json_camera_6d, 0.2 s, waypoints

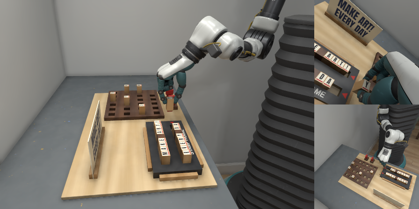R 38 -15 660, -3 89 45, -99 3 -12, 7, tips 15 30 124, 16 61 125, 6 45 63, -10 42 56, -22 41 51. Base. Camera 387, 3 -89 -45
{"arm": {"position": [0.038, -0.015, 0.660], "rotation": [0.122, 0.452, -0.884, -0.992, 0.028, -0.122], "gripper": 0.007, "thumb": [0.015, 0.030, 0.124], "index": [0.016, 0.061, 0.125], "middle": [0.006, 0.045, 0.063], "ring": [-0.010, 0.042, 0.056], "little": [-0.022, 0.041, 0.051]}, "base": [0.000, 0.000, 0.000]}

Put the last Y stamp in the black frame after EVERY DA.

{"arm": {"position": [0.047, 0.006, 0.642], "rotation": [0.123, 0.450, -0.885, -0.992, 0.028, -0.123], "gripper": 0.000, "thumb": [0.016, 0.038, 0.122], "index": [0.017, 0.053, 0.123], "middle": [0.006, 0.045, 0.063], "ring": [-0.010, 0.043, 0.056], "little": [-0.021, 0.041, 0.051]}, "base": [0.000, 0.000, 0.001]}
